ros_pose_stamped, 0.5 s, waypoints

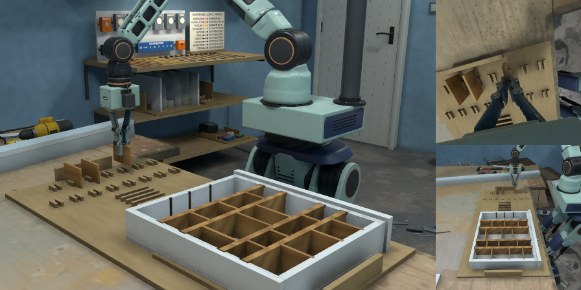R 363 -327 863, 0 0 -100, -100 2 0, 5. Base. Camera 1201 867 1268, -69 -67 -26, -70 72 1
pose: {position: {x: 0.3625, y: -0.3273, z: 0.8627}, orientation: {x: -0.701, y: 0.713, z: -0.002, w: 0.000}}
gripper: {position: 0.0047}
base: {forward: 0.0000, left: 0.0000, turn_left: 0.000}

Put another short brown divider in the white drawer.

pose: {position: {x: 0.3686, y: -0.2576, z: 0.9366}, orientation: {x: -0.701, y: 0.713, z: 0.000, w: 0.001}}
gripper: {position: 0.0000}
base: {forward: -0.0001, left: 0.0000, turn_left: 0.000}
